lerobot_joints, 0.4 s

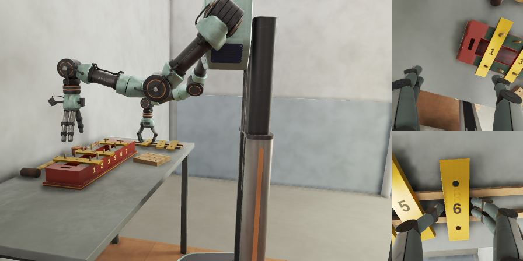R joints 7 36 60 37 -72 -3, 416 -535 787, 2 -1 -100, 97 -26 2, 51, tips 0 -35 145, 12 33 147, -12 34 146. L joints 38 -10 67 -8 -105 94, 600 153 981, 0 0 -100, 0 -100 0, 126, tips 0 75 145, 12 -74 147, -12 -74 147. Torso joints 843. Base. Camera 205 1251 1222, -5 -98 -20, -100 4 2
{"right_j1.pos": 7.4, "right_j2.pos": 35.7, "right_j3.pos": 59.9, "right_j4.pos": 37.3, "right_j5.pos": -71.6, "right_j6.pos": -2.8, "right_grip.pos": 41, "right_thumb_x.pos": 0.0, "right_thumb_y.pos": -35.0, "right_thumb_z.pos": 145.4, "right_index_x.pos": 11.5, "right_index_y.pos": 33.2, "right_index_z.pos": 146.5, "right_middle_x.pos": -11.5, "right_middle_y.pos": 33.7, "right_middle_z.pos": 146.3, "left_j1.pos": 37.8, "left_j2.pos": -10.2, "left_j3.pos": 67.4, "left_j4.pos": -8.4, "left_j5.pos": -105.5, "left_j6.pos": 94.1, "left_grip.pos": 100, "left_thumb_x.pos": 0.0, "left_thumb_y.pos": 75.1, "left_thumb_z.pos": 145.4, "left_index_x.pos": 11.5, "left_index_y.pos": -74.1, "left_index_z.pos": 146.5, "left_middle_x.pos": -11.5, "left_middle_y.pos": -74.1, "left_middle_z.pos": 146.5, "t1.pos": 842.7, "forward.pos": 0.0, "left.pos": 0.0, "turn_left.pos": 0.0}

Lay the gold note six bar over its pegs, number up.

{"right_j1.pos": 7.3, "right_j2.pos": 35.7, "right_j3.pos": 60.1, "right_j4.pos": 37.3, "right_j5.pos": -71.6, "right_j6.pos": -2.7, "right_grip.pos": 33, "right_thumb_x.pos": 0.0, "right_thumb_y.pos": -30.0, "right_thumb_z.pos": 145.4, "right_index_x.pos": 11.5, "right_index_y.pos": 28.3, "right_index_z.pos": 146.5, "right_middle_x.pos": -11.5, "right_middle_y.pos": 28.7, "right_middle_z.pos": 146.3, "left_j1.pos": 37.8, "left_j2.pos": -10.2, "left_j3.pos": 67.4, "left_j4.pos": -8.4, "left_j5.pos": -105.5, "left_j6.pos": 94.1, "left_grip.pos": 100, "left_thumb_x.pos": 0.0, "left_thumb_y.pos": 75.2, "left_thumb_z.pos": 145.4, "left_index_x.pos": 11.5, "left_index_y.pos": -74.1, "left_index_z.pos": 146.5, "left_middle_x.pos": -11.5, "left_middle_y.pos": -74.1, "left_middle_z.pos": 146.5, "t1.pos": 842.7, "forward.pos": 0.0, "left.pos": 0.0, "turn_left.pos": 0.0}
